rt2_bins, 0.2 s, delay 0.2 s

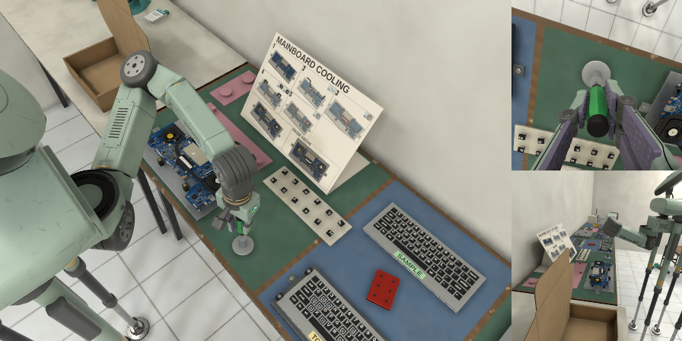R 486 -146 124, 3 1 -100, -29 96 0, 20. Base. Camera 223 -519 974, 38 45 -81, 77 -64 0

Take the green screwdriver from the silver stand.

0 129 129 149 128 128 133 255 128 128 128
